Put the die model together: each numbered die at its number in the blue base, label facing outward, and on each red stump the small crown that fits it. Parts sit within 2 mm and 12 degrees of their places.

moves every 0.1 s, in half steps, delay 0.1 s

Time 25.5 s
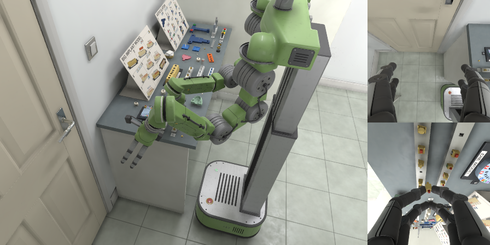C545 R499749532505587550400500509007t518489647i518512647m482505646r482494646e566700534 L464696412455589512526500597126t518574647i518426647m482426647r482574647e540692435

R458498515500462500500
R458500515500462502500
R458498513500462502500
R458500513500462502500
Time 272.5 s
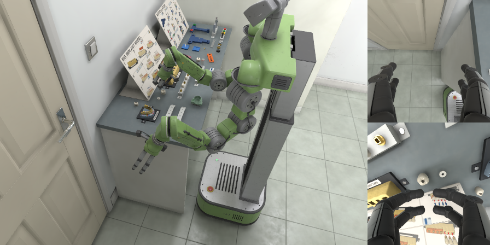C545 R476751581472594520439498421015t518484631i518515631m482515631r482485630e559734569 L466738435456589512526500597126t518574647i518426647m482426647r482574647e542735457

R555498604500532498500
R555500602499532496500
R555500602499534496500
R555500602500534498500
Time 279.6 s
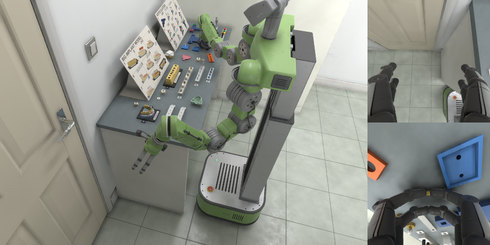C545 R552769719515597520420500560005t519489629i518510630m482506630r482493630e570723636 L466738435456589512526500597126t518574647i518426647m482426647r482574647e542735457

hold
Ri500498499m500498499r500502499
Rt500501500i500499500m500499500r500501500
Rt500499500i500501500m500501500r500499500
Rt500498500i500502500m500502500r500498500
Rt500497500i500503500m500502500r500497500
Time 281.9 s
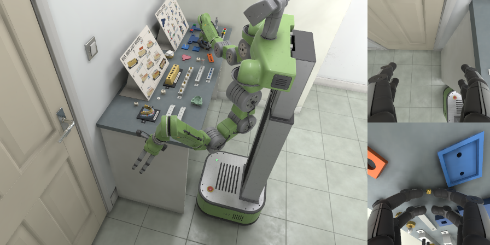C545 R552769720516597520420500560016t519484630i518516630m482513630r482487630e570722636 L466738435456589512526500597126t518574647i518426647m482426647r482574647e542735457

Rm500502500
R500498498
Rt500505500i500495500m500495500r500504500
Rm500495500
Ri500495500r500504500
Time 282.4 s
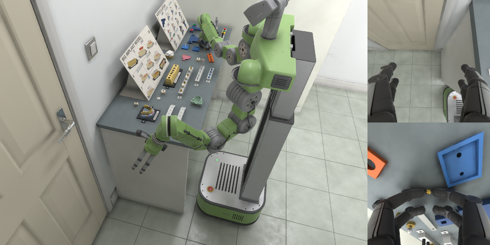C545 R552769720516597520420500560010t519487630i518513631m482513631r482486630e570722636 L466738435456589512526500597126t518574647i518426647m482426647r482574647e542735457

Rt500503500i500495500m500495500r500505500
Rt500498500i500501500m500495500
Ri500501499m500495500r500505500
Ri500501499m500496500r500505500
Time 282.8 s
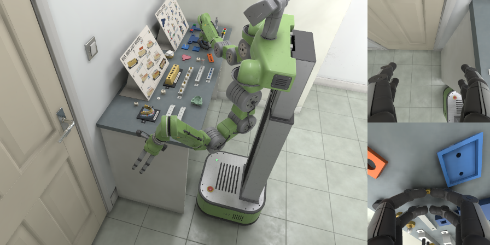C545 R552769720516597521420500560007t519488630i518511631m482507631r482491630e570722636 L466738435456589512526500597126t518574647i518426647m482426647r482574647e542735457

Rt500502500i500497499m500499499r500501499
Rt500504499i500494498m500496497r500503497
Rt500505501i500496501m500498500r500503500
Rt500501500i500499500m500498500r500502500
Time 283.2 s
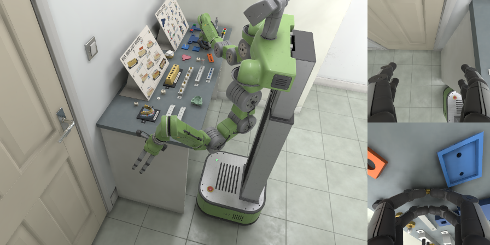C545 R552769720516597521420500560005t519489630i518510630m482506630r482493630e570722636 L466738435456589512526500597126t518574647i518426647m482426647r482574647e542735457

Rt500502498i500497498m500495498r500505498
Rt500504496i500493494m500492494r500508494
Ri500492495m500491494
Rt500505498m500491495r500509496
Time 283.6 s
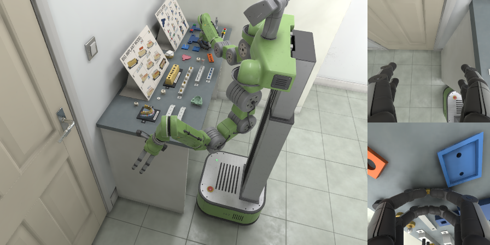C545 R552769720516597520420500560004t519489630i518510630m482505630r482494630e570722636 L466738435456589512526500597126t518574647i518426647m482426647r482574647e542735457

Rr500509496
R502494498
R502488498
R500478498
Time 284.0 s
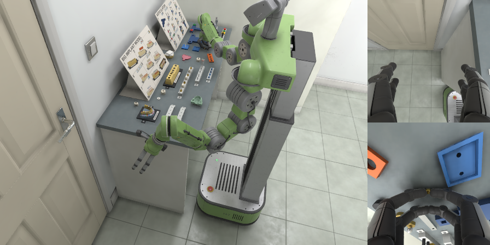C545 R552769720516597520420500560004t519490630i518510630m482506631r482494630e570722636 L466738435456589512526500597126t518574647i518426647m482426647r482574647e542735457

R500468498
R500458498
R502448498
R499442494500498500500
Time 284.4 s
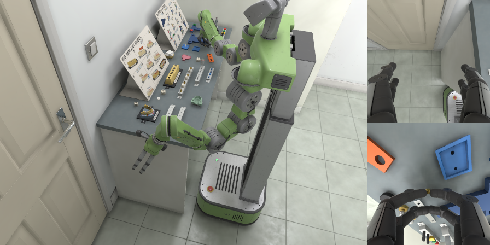C545 R552762720515597521420500560004t519490630i518510630m482506631r482494630e570720637 L466738435456589512526500597126t518574647i518426647m482426647r482574647e542735457

R494438482500496500500
R479448463500490500500
R466468439500480500500
R454488418498474500500
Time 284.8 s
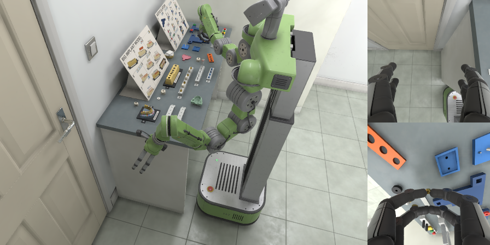C545 R549751715514597522417499556004t519490630i518510630m482506631r482494630e569717636 L466738435455589512526500597126t518574647i518426647m482426647r482574647e542735457

R449496407498470500500
R445498404498470500500
R445500404498470500500
R445500404498470500500
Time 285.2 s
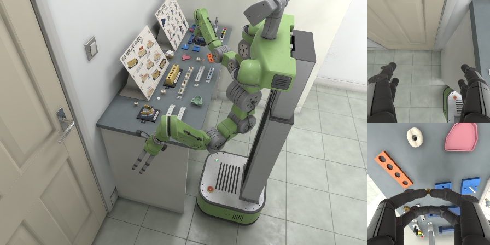C545 R539750697509597524407499538004t519490630i518510630m482506631r482494630e567724624 L466738435456589512526500597126t518574647i518426647m482426647r482574647e542735457

R445500404498470500500
R443500404498468500500
R443502404498468500500
R446502402500470500500
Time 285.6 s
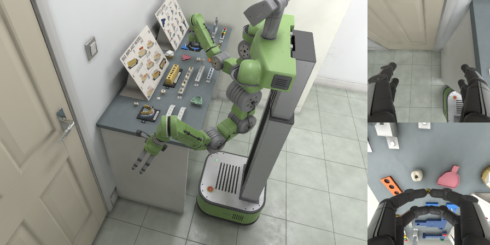C545 R527750678504597526401500517004t519490630i518510630m482506631r482494630e566728611 L466738435456589512526500597126t518574647i518426647m482426647r482574647e542735457

R446500402498470500500
R445500404498470500500
R445500404498468500500
R445500404498468500500
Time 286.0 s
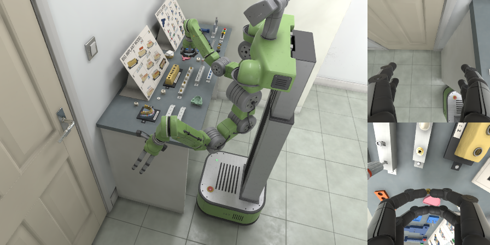C545 R516750658499596526400500495004t519490630i518510630m482506631r482494630e565730599 L466738435456589512526500597126t518574647i518426647m482426647r482574647e542735457

R446500402498470500500
R448500403498470500500
R447500405500470500500
R447500405500470502500
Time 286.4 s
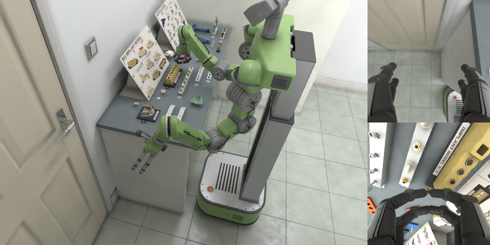C545 R504750638494597525404501474004t519490630i518510630m482506631r482494630e564731590 L466738435456589512526500597126t518574647i518426647m482426647r482574647e542735457

R447500405498470502500
R447500405498470500500
R447498405498470500500
R448500403498468502500
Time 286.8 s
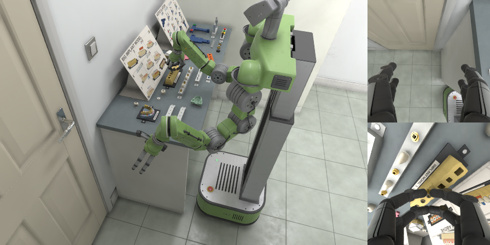C545 R491750616488597523413501452004t519490630i518510630m482506631r482494630e561731581 L466738435456589512526500597126t518574647i518426647m482426647r482574647e542735457

R448498403498468502500
R447498405500470502500
R447498405500470502500
R450498403500470502500
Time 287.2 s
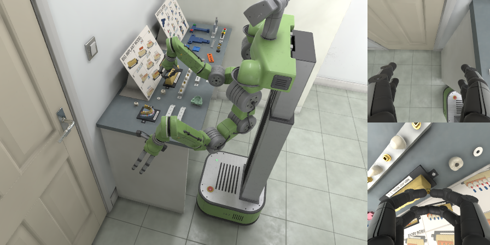C545 R481750598484597520423500436004t519490630i518510630m482506631r482494630e557731577 L466738435456589512526500597126t518574647i518426647m482426647r482574647e542735457

R450498403498470500500
R450500403498470500500
R450498403500468502500
R450498403500468502500
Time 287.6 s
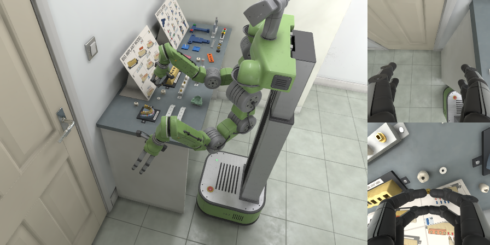C545 R470750577480597516439501421004t519490630i518510630m482506631r482494630e549730570 L466738434456589512526500597126t518574647i518426647m482426647r482574647e542735457

R449498405498470502500
R451498407498470502500
R454498410500472502500
R457498417500474502500
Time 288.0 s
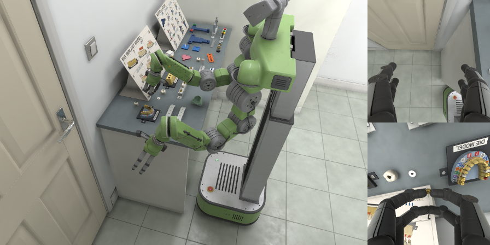C545 R460750557477597511458501409004t519490630i518510630m482506631r482494630e541728562 L466739434456589512526500597126t518574647i518426647m482426647r482574647e542735457

R461498424498476502500
R465498433498478502500
R470498440500480502500
R473500447500482502500
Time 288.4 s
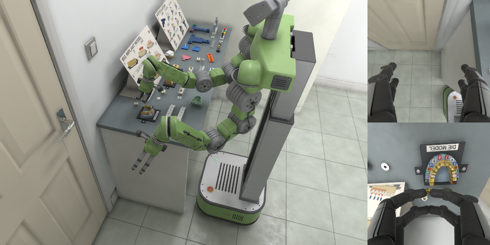C545 R451750541476597507473501404004t519490630i518510630m482506631r482494630e534725555 L466739434456589512526500597126t518574647i518426647m482426647r482574647e542735457

R477502454498486502500
R483508466498490502500
R492516482500494502500
R497520493500496502500
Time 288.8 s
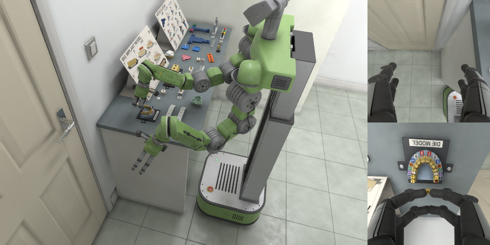C545 R447752532475597505482500402004t519490630i518510630m482506631r482494630e531721550 L466739434456589512526500597126t518574647i518426647m482426647r482574647e542735457

R502518500
R502512502
hold
R502500502
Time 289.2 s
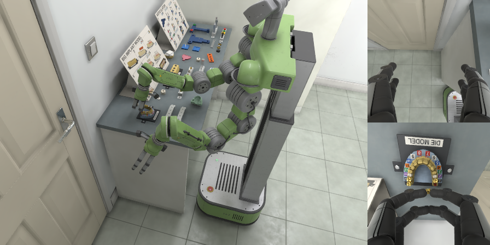C545 R446755532475597505483500401004t519490630i518510630m482506631r482494630e531723550 L466738435456589512526500597126t518574647i518426647m482426647r482574647e542735457

hold
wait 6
R503498503
R505498503
hold
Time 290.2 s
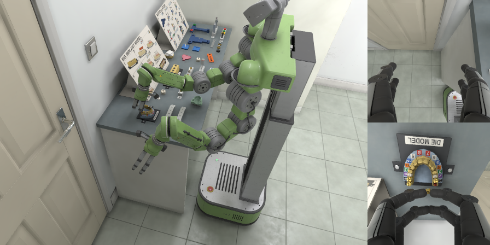C545 R446756532475597504483500401004t519490630i518510630m482506631r482494630e531724550 L466738434456589512526500597126t518574647i518426647m482426647r482574647e542735457

hold
R502498502
R502498500
R501500494500498502500
R503500486501498504500
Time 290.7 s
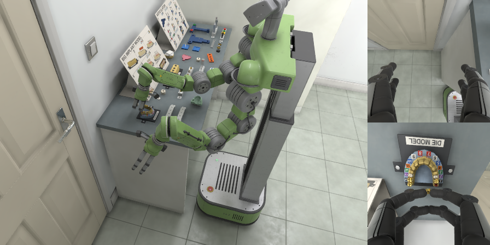C545 R446756532474596504483500401004t519490630i518510630m482506631r482494630e531724550 L466738434456589512526500597126t518574647i518426647m482426647r482574647e542735457

R502502482501498506500
R502504482501498504500
R502506490500498502500
R503508497500498502500
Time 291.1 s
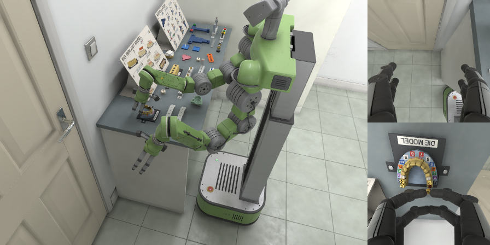C545 R446756528472596505485500401004t519490630i518510630m482506631r482494630e532725548 L466738434456589512526500597126t518574647i518426647m482426647r482574647e542735457

R502508500
R502508500
R504506501
R504506501
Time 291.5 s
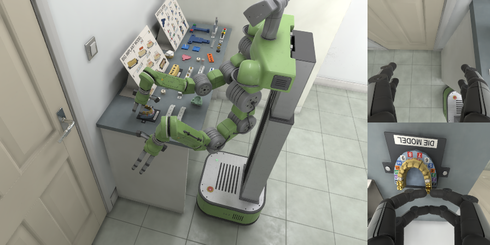C545 R446758528471596504485500401004t519490630i518510630m482506631r482494630e533726548 L466738435456589512526500597126t518574647i518426647m482426647r482574647e542735457

hold
R502504502
hold
hold
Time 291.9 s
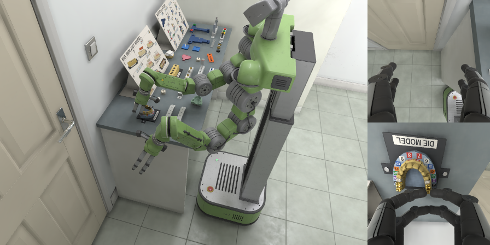C545 R446759528471596504485500401004t519490630i518510630m482506631r482494630e533727548 L466738434456589512526500597126t518574647i518426647m482426647r482574647e542735457

hold
R503498503t500503498i500495497m500495497r500505497
R503496503t500501500i500499500m500499500r500501500
R502490502500502498500t500499500i500501500m500501500r500499500
R502486502499502496500t500498500i500502500m500502500r500498500
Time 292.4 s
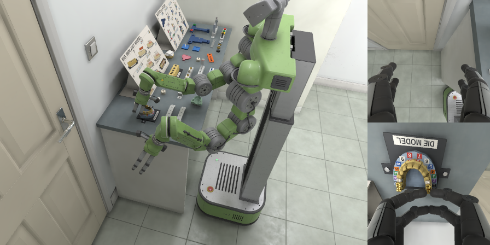C545 R446759528471596504485500401004t519490630i518510631m482506631r482494631e533727548 L466739434456589512526500597126t518574647i518426647m482426647r482574647e542735457

Rt500497500i500502500r500498500
R502494500t500494500i500506500m500508499r500492499
R502496500t500496500i500504500r500492500
Rm500507500
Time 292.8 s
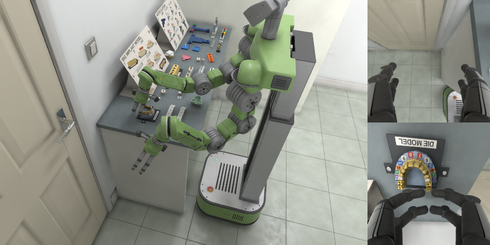C545 R446757528473596504484500401012t519485630i518514630m482511631r482489630e532725548 L466738435456589512526500597126t518574647i518426647m482426647r482574647e542735457

Rt500505500i500497500m500496500r500504500
R502494502500500498500t500507500i500495500m500495500r500505500
R502490502r500505500
R502492502500502498500t500504500i500495500m500495500r500505500
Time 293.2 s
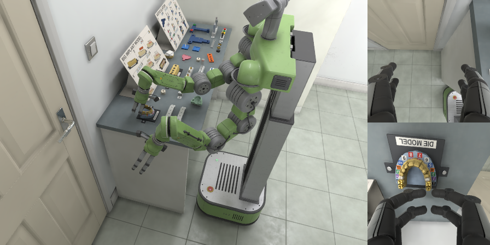C545 R446757528474596504484500401007t519489630i518512631m482510631r482489631e532724548 L466738434456589512526500597126t518574647i518426647m482426647r482574647e542735457

Rt500503500i500495500m500495500r500505500
R502504500t500503500i500495500m500495500r500505500
R502508500t500504500i500495500
R504512501t500501499i500498499m500497498r500503498
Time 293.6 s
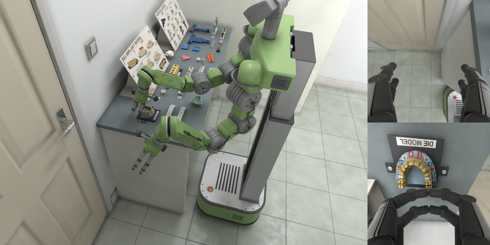C545 R446757528475597505484500401000t519493631i518507631m482506631r482493631e531723548 L466738434456589512526500597126t518574647i518426647m482426647r482574647e542735457

R503512503t500503498i500494497m500493496r500507496
R503512503i500495497
R502512502t500504498i500493496m500491495r500509495
Rt500505498i500492496m500490495r500510495
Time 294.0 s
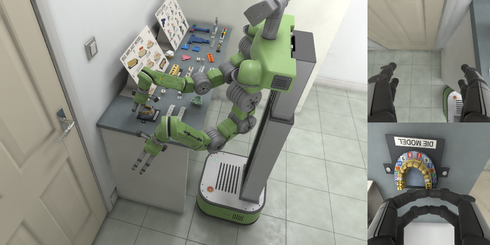C545 R446758528474597505484500401000t519494629i518506629m482506631r482494631e531724548 L466738434455589512526500597126t518574647i518426647m482426647r482574647e542735457

hold
hold
R504506501t500503499i500494497m500492495r500508495
R504500501t500498500i500500499m500499497r500501497
R503496503t500492501i500507501m500507499r500493499
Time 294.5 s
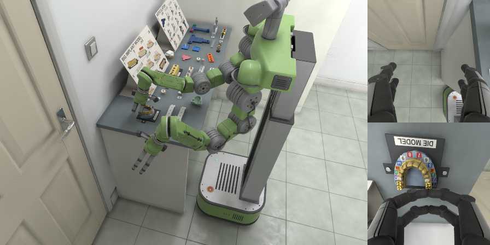C545 R446758528475597505484500401000t519494629i518506629m482505631r482494631e531724548 L466738434456589512526500597126t518574647i518426647m482426647r482574647e542735457

R503492503t500490502i500510502m500510500r500491500
R503484503
R504478501i500505501
R504470501r500498500
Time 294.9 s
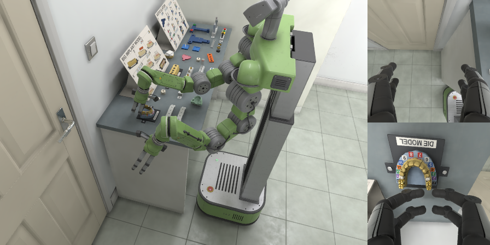C545 R446757528475597505484500401014t519485631i518514631m482514631r482486631e531723548 L466738434456589512526500597126t518574647i518426647m482426647r482574647e542735457

R502468500
R502478500
hold
hold
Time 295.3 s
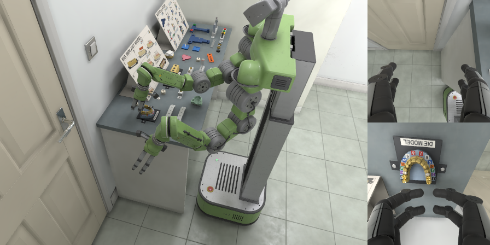C545 R446752528474597505484500401016t519484631i518515631m482515631r482485631e530721548 L466738434456589512526500597126t518574647i518426647m482426647r482574647e542735457

R516490501t500498500i500502500m500502500r500497500
R531482499500502502500t500493500i500508500m500508500r500492500
R546476498t500487501i500513500m500513500r500487500
R552474497500504502500t500485502i500517503m500517503r500483503
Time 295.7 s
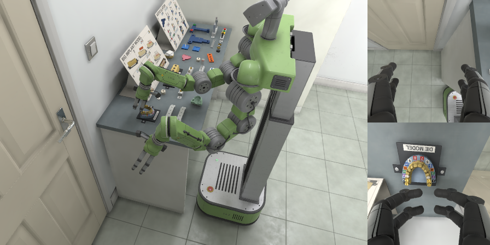C545 R450750528474596505483500401024t519480631i518519631m482519631r482481631e532722548 L466739434456589512526500597126t518574647i518426647m482426647r482574647e542735457

R558470498500504502500t500485507i500518510m500519510r500481510
R558470496502504502500t500484514i500515514m500515514r500485514
R558470496502504500500
R560470497502506500500i500507507m500507507r500493507
